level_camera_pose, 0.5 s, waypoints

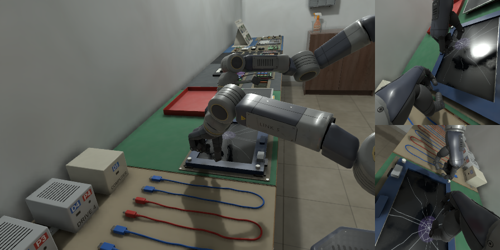R 87 406 781, 6 99 8, -65 10 -75, 19, tips 17 23 107, 17 70 108, 6 44 75, -10 40 66, -21 39 60. L 28 406 624, 0 100 0, 47 0 -88, 9, tips 18 -30 106, 18 -64 108, 6 -43 74, -10 -40 66, -21 -39 60. Base. Camera 444, -4 42 90, 100 10 0
R522601445506599508435510425019t500500500i500500500m500500500r500500500l500500500 L507601406500600500547500412009t500500500i500500500m500500500r500500500l500500500 B500500500

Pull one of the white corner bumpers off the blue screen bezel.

Ri499500500l500500499 Lt500500501i500499500l501500500 B565521476
